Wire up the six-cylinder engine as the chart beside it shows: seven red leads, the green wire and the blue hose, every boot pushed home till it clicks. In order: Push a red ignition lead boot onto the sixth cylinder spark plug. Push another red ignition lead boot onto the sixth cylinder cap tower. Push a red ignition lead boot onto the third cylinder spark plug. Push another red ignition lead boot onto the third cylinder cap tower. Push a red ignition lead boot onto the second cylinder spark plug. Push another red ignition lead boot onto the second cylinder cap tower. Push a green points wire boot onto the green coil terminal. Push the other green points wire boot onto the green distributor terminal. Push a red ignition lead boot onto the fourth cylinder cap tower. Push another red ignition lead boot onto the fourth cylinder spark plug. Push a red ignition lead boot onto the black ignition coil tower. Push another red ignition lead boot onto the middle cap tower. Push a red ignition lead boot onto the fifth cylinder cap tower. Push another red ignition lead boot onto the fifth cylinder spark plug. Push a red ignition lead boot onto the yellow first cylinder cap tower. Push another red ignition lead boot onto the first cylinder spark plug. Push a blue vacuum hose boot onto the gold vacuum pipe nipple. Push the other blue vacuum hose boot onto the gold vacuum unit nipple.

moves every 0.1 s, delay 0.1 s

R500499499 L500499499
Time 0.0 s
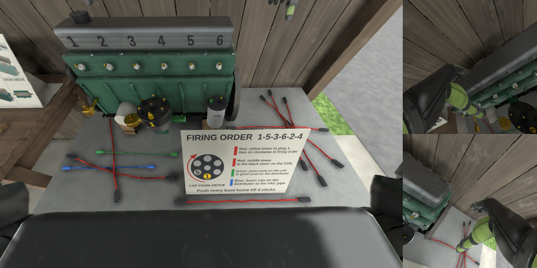C557 R552528365501600500499500600096t515488623i521606624m504606625r487607622l472604602e600514292 L441519363501600500501500400096t515512623i521394624m504394625r487393622l472396602e399514292 E499557

E501490
E502468
E504445
E504437
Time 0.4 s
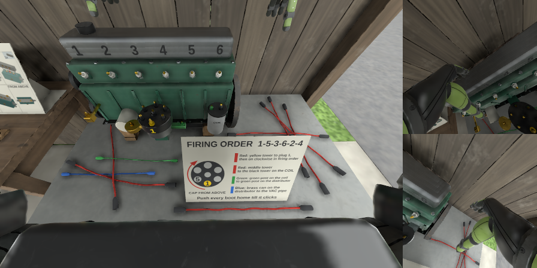C553 R553529364501600500500500600096t515488623i521606624m504606625r487607622l472604602e600515290 L442521362501600500500500400096t515512623i521394624m504394625r487393622l472396602e399516291 E499553

E503451
hold
hold
hold
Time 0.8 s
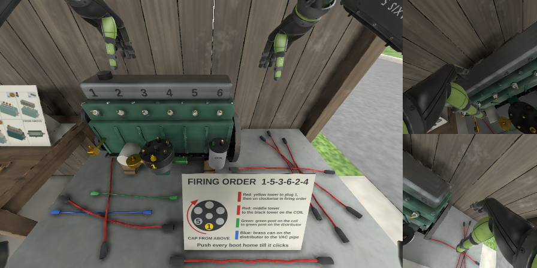C542 R554533361501600500501500600096t515488623i521606624m504606625r487607622l472604602e601519286 L443525360501600500499500400096t515512623i521394624m504394625r487393622l472396602e400520290 E500542

hold
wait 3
R500495498e500496500 L500495498e500496500
R500487498e500489500 L500487498e500489500
R500481499e500482501 L500481498e500482501
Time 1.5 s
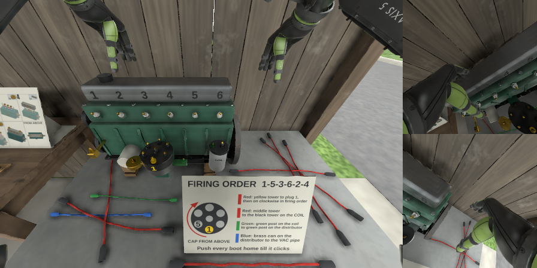C541 R554533360501600500501500600096t515488623i521606624m504606625r487607622l472604602e601519286 L443525360501600500499500400096t515512623i521394624m504394625r487393622l472396602e400520290 E500541

R500480499e500481501 L500480499e500481501
R500486499e500486501 L500486499e500486501
R500493499 L500493499
hold
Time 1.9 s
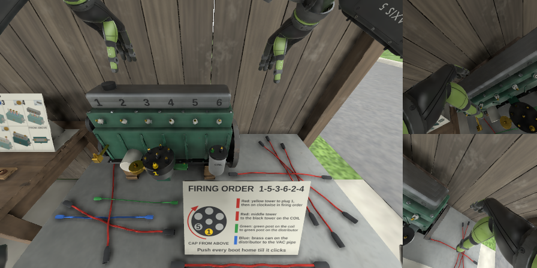C541 R554534360501600500501500600096t515488623i521606624m504606625r487607622l472604602e601519286 L443525360501600500499500400096t515512623i521394624m504394625r487393622l472396602e400520290 E500541

hold
R500498498
hold
hold
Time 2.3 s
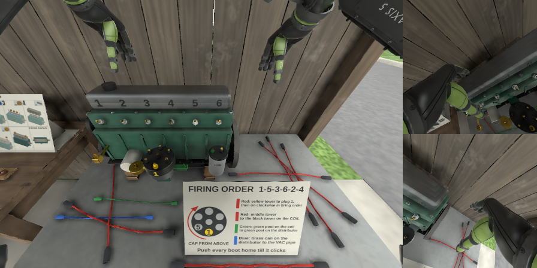C541 R554533360501600500501500600096t515488623i521606624m504606625r487607622l472604602e601519286 L443525360501600500499500400096t515512623i521394624m504394625r487393622l472396602e400520290 E500541

Lr500503501
Li501500500m501500500r500525500l501510505
Li502500500m502500500r501555484l504540505
Li502500500r502558458l507562483
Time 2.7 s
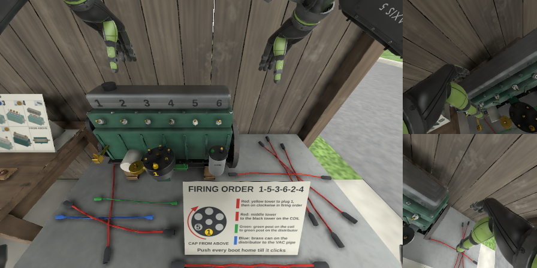C541 R554533360501600500501500600096t515488623i521606624m504606625r487607622l472604602e601519286 L443525360501600500499500400096t515512623i522395624m505394625r487411623l473402606e400520290 E500541

Lr502537446l506551456
Lr501512463l503523457
Ll500502475
Lr500499497l500499494
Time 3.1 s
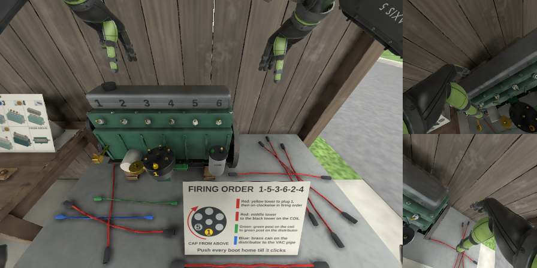C541 R554533360501600500501500600096t515488623i521606624m504606625r487607622l472604602e601519286 L443525360501600500499500400096t515512623i523394624m506394625r490460568l479462565e400520290 E500541

Ll501500498
Rr500498500 Ll501500498
Ri501500500m501500500r500475500l501490505 Lr500500499
Ri502500500m502500500r501445484l504460505
Ri502500500r502442458l507438483
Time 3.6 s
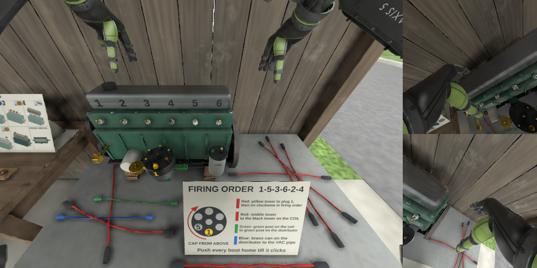C541 R554533360501600500501500600096t515488623i522605624m505606625r487590622l472598606e601519286 L443525360501600500499500400096t515512623i523394624m506394625r490460566l479462560e400520290 E500541

Rr502463447l506449456
Rl503477457
Rl500498477
Rr500501497l500501494
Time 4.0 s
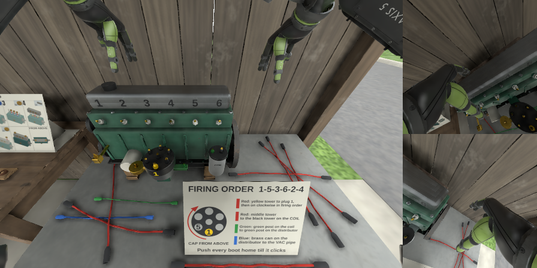C541 R554533360501600500501500600096t515488623i523606624m506606625r490540568l479538566e601519286 L443525360501600500499500400096t515512623i523394624m506394625r490460566l479462560e400520290 E500541

Rr500500498l501500498
Rl501500498 B495504504
B486509510
Rl500500498 B476515516
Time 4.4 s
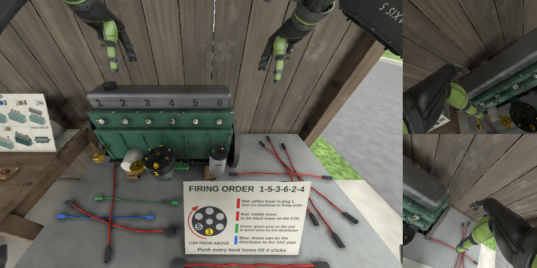C541 R554534360501600500501500600096t515488623i523606624m506606625r490540566l479538562e600519285 L443525359500600500499500400096t515512623i523394624m506394625r490460566l479462560e399520290 E500541

B468520522
B461525527
Rl500501499 B453529532
B448532536
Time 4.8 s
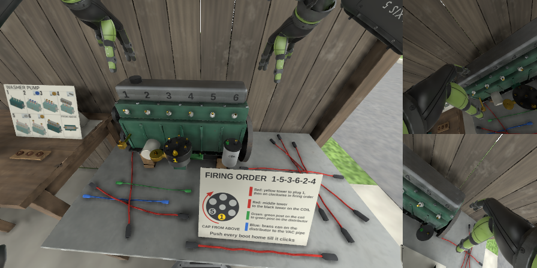C541 R554533359501600500501500600096t515488623i523606624m506606625r490540566l479538560e603519286 L443525359501600500499500400096t515512623i523394624m506394625r490460566l479462560e401520292 E500541

B446534538
B444535539
B443535539
B444534538
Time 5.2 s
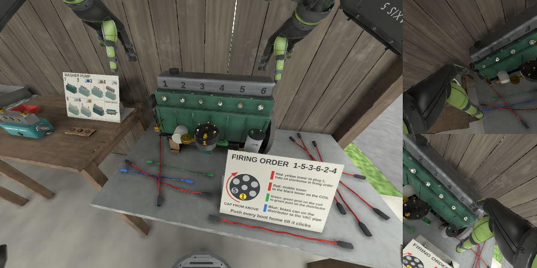C541 R554533360501600500501500600096t515488623i523606624m506606625r490540566l478539560e604519287 L443525359501600500499500400096t515512623i523394624m506394625r490460566l479462560e403520294 E500541

B447532537
B453529533
B458527530
B465523524
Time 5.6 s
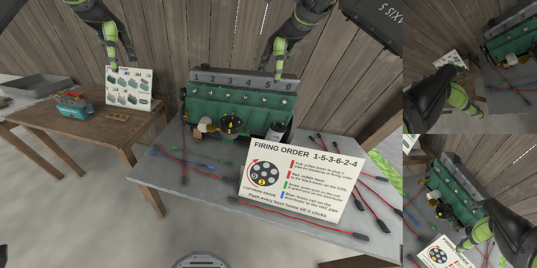C541 R555533361501600500501500600096t515488623i523606624m506606625r490540566l478539560e604519288 L443525360501600500499500400096t515512623i523394624m506394625r490460566l479462560e403520294 E500541

B473517519
B482511513
B491506506
hold
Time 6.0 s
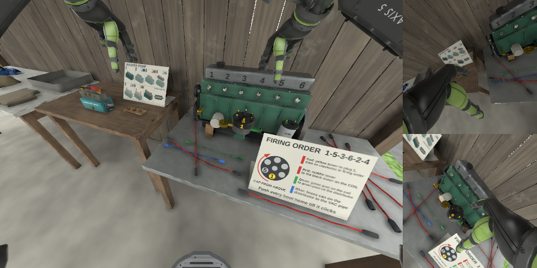C541 R555533361501600500501500600096t515488623i523606624m506606625r490540566l478539560e602520288 L444525360501600500499500400096t515512623i523394624m506394625r490460566l479462560e402520292 E500541

hold
hold
hold
hold
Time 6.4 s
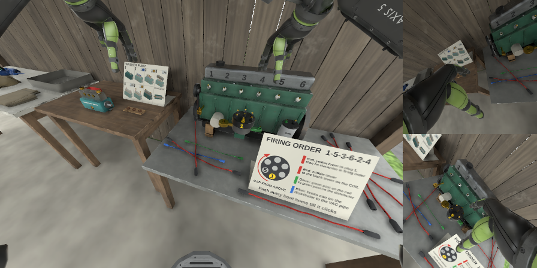C541 R554534361501600500501500600096t515488623i523606624m506606625r490540566l478539560e600519286 L443525360501600500499500400096t515512623i523394624m506394625r490460566l479462560e399520289 E500541

hold
hold
hold
hold
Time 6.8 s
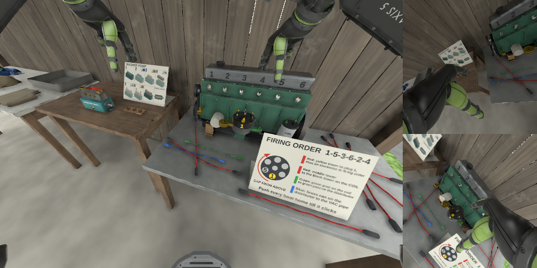C541 R554533360501600500501500600096t515488623i523606624m506606625r490540566l478539560e601519286 L443525360501600500499500400096t515512623i523394624m506394625r490460566l479462560e400520290 E500541

R500499499
L500499500502499500500
L500500504505497501500
L499502509507496501500
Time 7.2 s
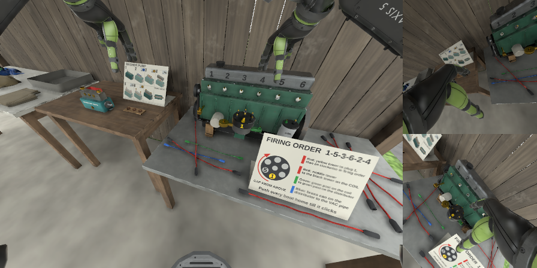C541 R554533360501600500501500600096t515488623i523606624m506606625r490540566l478539560e601519286 L443525360501600502500502400096t515512623i523394624m506394625r490460566l479462560e399520290 E500541

L500503513510495502500
L501503516513494502500
L503503517516495502500e496504499
L506502518518496502500e495504498
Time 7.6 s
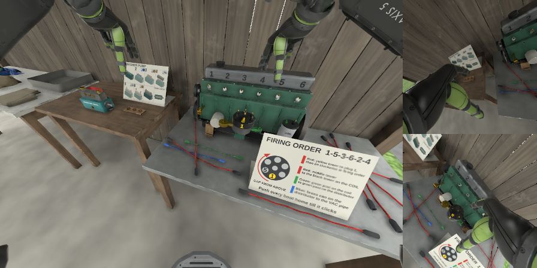C541 R554533360501600500501500600096t515488623i523606624m506606625r490540566l478539560e601519286 L443527368497598518508518402096t515512623i523394624m506394625r490460566l479462560e398522290 E500541

L510501517520498501500e495506499
L516502516522501500500e494508499
L522503513524505500500e492511499
L523497509524510500500e490511497
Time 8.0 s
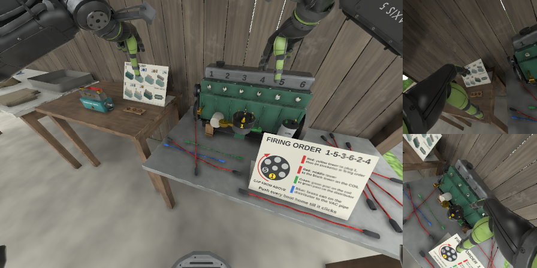C541 R554533360501600500501500600096t515488623i523606624m506606625r490540566l478539560e601519286 L449527377496588547509547412096t515512623i523394624m506394625r490460566l479462560e396524289 E500541

L520489505523515500500e487512494
R500499498 L516483501523518501500e485514492
L511478497524520503500e484515490
L507475493523520505500e483515488
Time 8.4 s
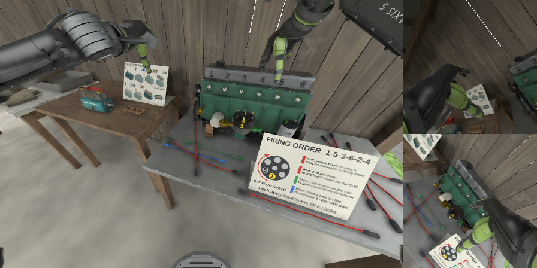C541 R554533360501600500501500600096t515488623i523606624m506606625r490540566l478539560e601519286 L458522380509566574490575434096t515512623i523394624m506394625r490460566l479462560e391529287 E500541

L506476487523520507500e483516487
L506479480523520510500e483517486
L507485475523520512500e484516485
L507491470522519514500e485514484
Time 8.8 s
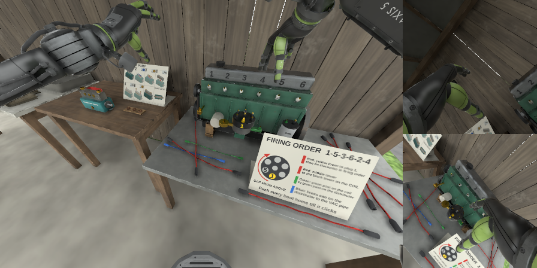C541 R554533360501600500501500600096t515488623i523606624m506606625r490540566l478539560e601519286 L461511374526540588465589470096t515512623i523394624m506394625r490460566l479462560e383535281 E500541

L507499466520519516500e485515483
L506506463519519518500
L505514461518519520500
L503521461516518521500e489512482
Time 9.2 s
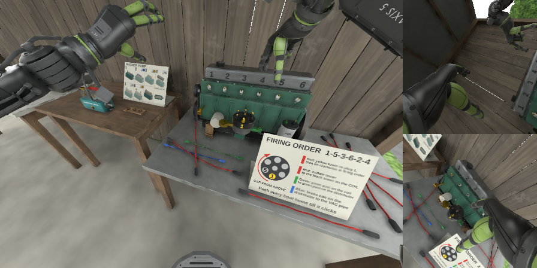C541 R554533360501600500501500600096t515488623i523606624m506606625r490540566l478539560e601519286 L465512359543523587440580509096t515512623i523394624m506394625r490460566l479462560e377542273 E500541

L501527462514517522500e490511482
L498532464511516522500e491509482
L496535465509515522500e492509483
L493537468508514522500
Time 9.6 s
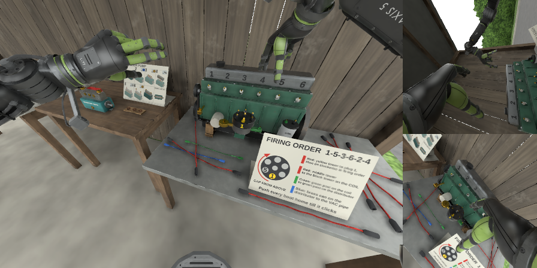C541 R554533360501600500501500600096t515488623i523606624m506606625r490540566l478539560e601519286 L465525343557522579424552540096t515512623i523394624m506394625r490460566l479462560e372546265 E500541

L490537471506513521500
L488535473504511520500
L487534475503510519500
L486531478502509518500
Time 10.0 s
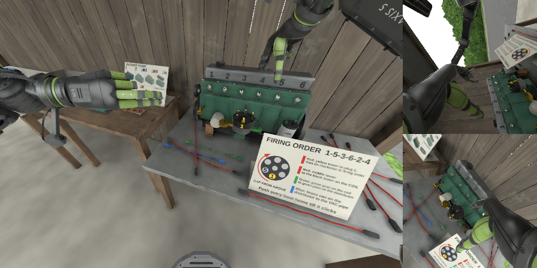C541 R554533360501600500501500600096t515488623i523606624m506606625r490540566l478539560e601519286 L461542330562534571421523557096t515512623i523394624m506394625r490460566l479462560e369549257 E500541

L486527482501507515500
L487522484501506513500
L490518487500505511500
L492513490500503508500
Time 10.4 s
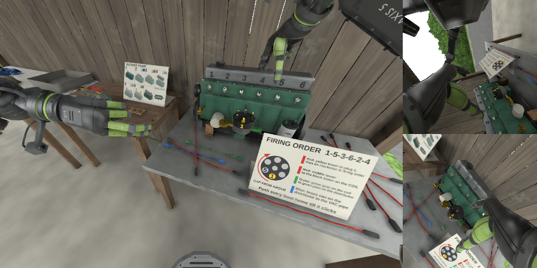C541 R554533360501600500501500600096t515488623i523606624m506606625r490540566l478539560e601519287 L454554323560545566425505566096t515512623i523394624m506394625r490460566l479462560e367550252 E500541

L495509493500502506500
L497504495
hold
hold
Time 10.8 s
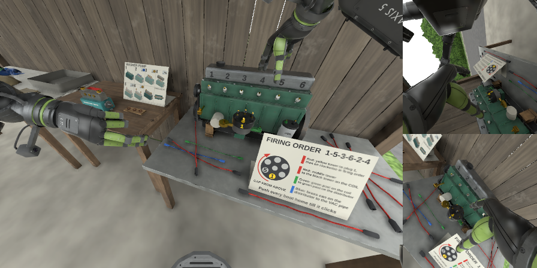C541 R554533360501600500501500600096t515488623i523606624m506606625r490540566l478539560e601519287 L452558320559550564426500568096t515512623i523394624m506394625r490460566l479462560e367550250 E500541

hold
hold
hold
L502498498
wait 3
R500499499
R498501499500500502500
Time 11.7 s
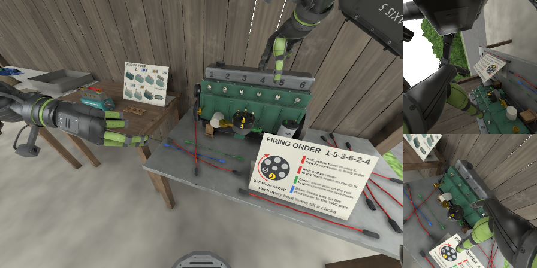C541 R554533360501600500501500600096t515488623i523606624m506606625r490540566l478539560e601519287 L452557320559550564426500568096t515512623i523394624m506394625r490460566l479462560e367550250 E500541

R495503500500501505500
R492505501500501507500
R488507501499502510500
R484509500498503513500e502506501
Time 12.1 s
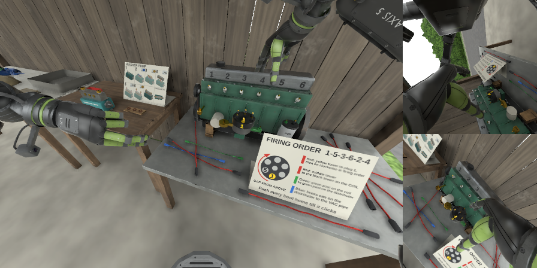C541 R552535361495600500502500600096t515488623i523606624m506606625r490540566l478539560e601521287 L452557320559550564426500568096t515512623i523394624m506394625r490460566l479462560e367550250 E500541

R480511500498503516500e503507501
R477511499497504519500e504509502
R474511498495506522500e504511503
R472511498493507525500e505514503
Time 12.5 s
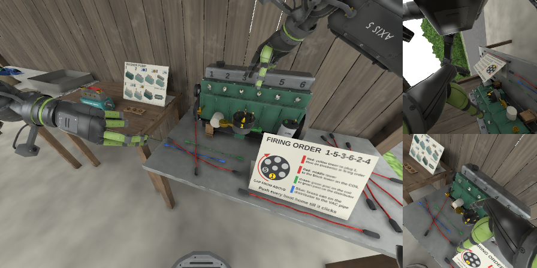C541 R542539362472596498506504600096t515488623i523606624m506606625r490540566l478539560e603524288 L452557320559550564426500568096t515512623i523394624m506394625r490460566l479462560e367550250 E500541

R470511497491507528500e505515503
R469508495488508530500e505514502
R469506493485510532500e506517502
R471504492482512533500e507519501
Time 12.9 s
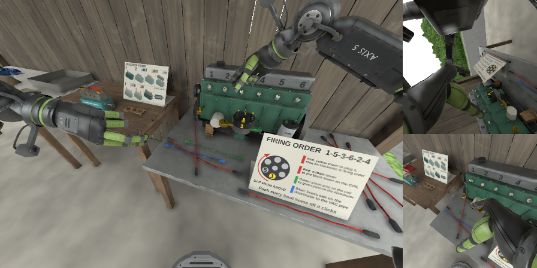C541 R527543360436576491512522597096t515488623i523606624m506606625r490540566l478539560e605530289 L452557320559550564426500568096t515512623i523394624m506394625r490460566l479462560e367550250 E500541

R473502493479513535500e507521501
R476499494475513537500e507520500
R480497494472514538500e508520498
R485497496468515539500e508520497
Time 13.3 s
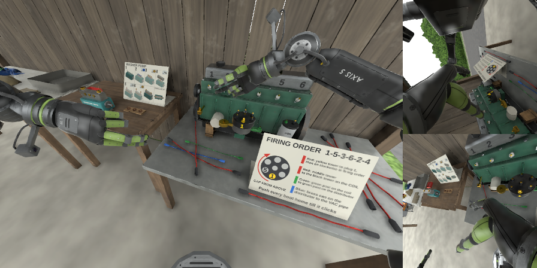C541 R513543358405530490509556583096t515488623i523606624m506606625r490540566l478539560e608538289 L452557320559550564426500568096t515512623i523394624m506394625r490460566l479462560e367550250 E500541

R491496499464515540500
R497497501461515541500
R503500504459515540500
R508505507455514541500
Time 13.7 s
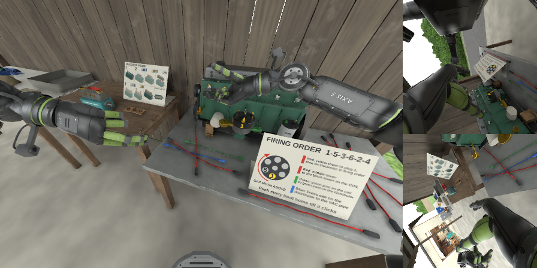C541 R508539358405470514479587545096t515488623i523606624m506606625r490540566l478539560e611547287 L452557320559550564426500568096t515512623i523394624m506394625r490460566l479462560e367550250 E500541

R514510509454514541500
R518516510453514541500
R521522510452513541500
R523529509452513541500
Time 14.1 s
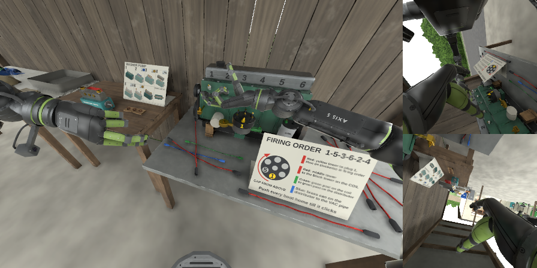C541 R515543364443447562431572497096t515488623i523606624m506606625r490540566l478539560e615555284 L452557320559550564426500568096t515512623i523394624m506394625r490460566l479462560e367550250 E500541

R525535507453514541500e507521489
R526540503454515541500e506517489
R526544499455516541500e506517488
R525549495456517540500e506515488 L500499499
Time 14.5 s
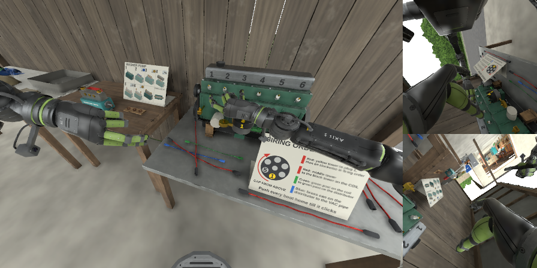C541 R527559369485483597401508486096t515488623i523606624m506606625r490540566l478539560e618563279 L452557320559550564426500568096t515512623i523394624m506394625r490460566l479462560e367550250 E500541

R524550491459518538500e506513488
R523551486461520536500e505513488
R522551482463521534500e505511488
R520549478466522532500e505509488
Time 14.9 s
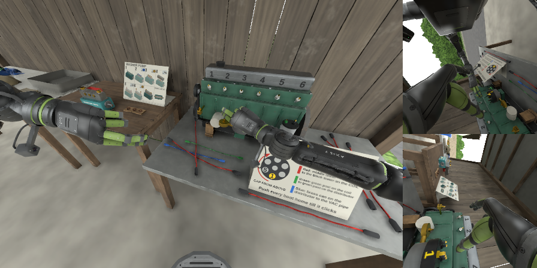C541 R538584365504542590416453526096t515488623i523606624m506606625r490540566l478539560e620570274 L452557320559550564426500568096t515512623i523394624m506394625r490460566l479462560e367550250 E500541

R519547474469523530500e505508488
R519544472471524527500e504507489
R517541471473523523500e504506490
R516537470476523521500e504505490
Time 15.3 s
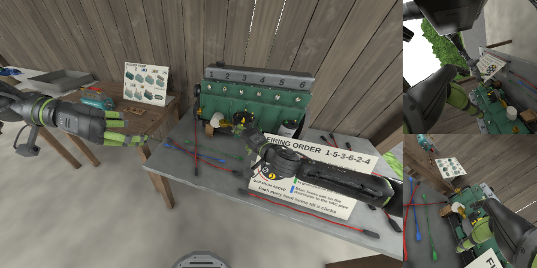C541 R546606354501580559458446573096t515488623i523606624m506606625r490540566l478539560e622573268 L452557320559550564426500568096t515512623i523394624m506394625r490460566l479462560e367550250 E500541

R514533469478523518500
R514529469480522515500
R513525471483520512500
R511521473486518509500
